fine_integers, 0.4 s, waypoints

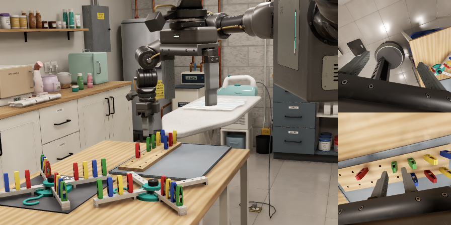R 525 -564 96, 1 0 -100, -35 -94 0, 31. L 383 311 355, 0 0 -100, 60 -80 0, 110. Base. Camera 400 1124 469, 2 -98 -17, -100 -2 -3
52486,-56382,9595,-30910,5600,-126,3079,38331,31114,35494,29801,9902,-31,11000,0,0,0

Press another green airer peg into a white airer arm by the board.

52513,-56294,5237,-30917,5595,-121,3079,38343,31158,35473,29798,9902,-34,11000,2,-1,1
